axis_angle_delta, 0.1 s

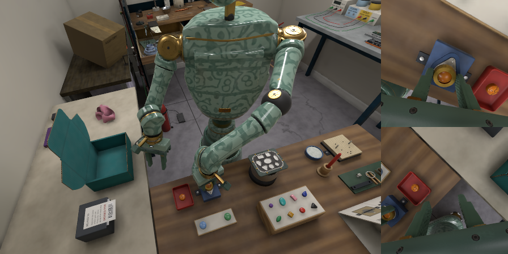R 467 -276 154, 30 -5 -95, -21 -98 -2, 49. L 492 -74 46, -2 -1 -100, 56 -83 0, 40. Base. Camera 815 -60 769, -66 -12 -74, -9 99 -8

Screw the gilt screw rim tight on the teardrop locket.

right position: 0.0 0.0 0.0; rotation: 0.28 -0.96 -0.08 0.1
left position: 0.0 0.0 -0.1; rotation: -0.01 -0.01 -1.00 25.6; gripper: 2.8
base: 0.0 0.0 0.0
